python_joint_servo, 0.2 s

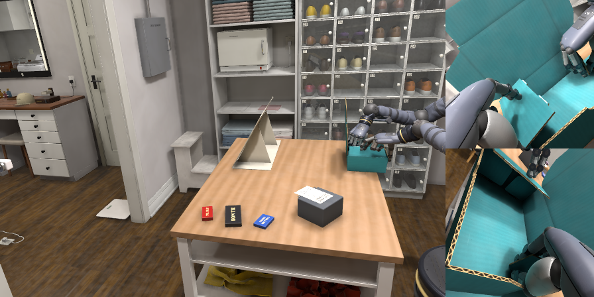R joints 41 27 -35 86 65 -68 -39, 599 -105 858, 16 8 -98, 39 91 13, 0, tips 13 40 123, 20 52 126, 5 53 124, -13 53 121, -27 53 109. L joints 66 46 -84 122 17 -61 77, 537 82 922, 32 -19 -93, -91 23 -35, 96, tips 18 15 122, 22 -96 127, 6 -106 126, -10 -40 66, -21 -39 60. Torso joints 670. Base. Camera 726 1599 1523, 31 -88 -36, -95 -30 -7
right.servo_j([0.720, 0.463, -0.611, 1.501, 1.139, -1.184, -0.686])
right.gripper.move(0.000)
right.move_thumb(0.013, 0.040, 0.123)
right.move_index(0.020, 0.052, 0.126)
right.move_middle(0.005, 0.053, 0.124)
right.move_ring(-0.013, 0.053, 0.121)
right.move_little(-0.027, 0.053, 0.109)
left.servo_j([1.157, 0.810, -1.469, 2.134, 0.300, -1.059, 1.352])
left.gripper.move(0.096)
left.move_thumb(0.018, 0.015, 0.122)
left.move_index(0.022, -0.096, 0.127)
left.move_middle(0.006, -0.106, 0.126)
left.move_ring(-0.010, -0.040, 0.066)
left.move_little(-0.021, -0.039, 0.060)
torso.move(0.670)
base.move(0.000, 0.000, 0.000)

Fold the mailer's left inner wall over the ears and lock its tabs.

right.servo_j([0.708, 0.449, -0.618, 1.440, 1.151, -1.173, -0.716])
right.move_thumb(0.019, 0.066, 0.111)
right.move_index(0.020, 0.036, 0.118)
right.move_middle(0.005, 0.046, 0.121)
right.move_ring(-0.012, 0.051, 0.120)
right.move_little(-0.028, 0.051, 0.108)
left.servo_j([1.230, 0.796, -1.499, 2.039, 0.532, -0.954, 1.189])
left.gripper.move(0.086)
left.move_thumb(0.014, 0.009, 0.124)
left.move_index(0.024, -0.099, 0.126)
left.move_ring(-0.010, -0.040, 0.065)
torso.move(0.669)
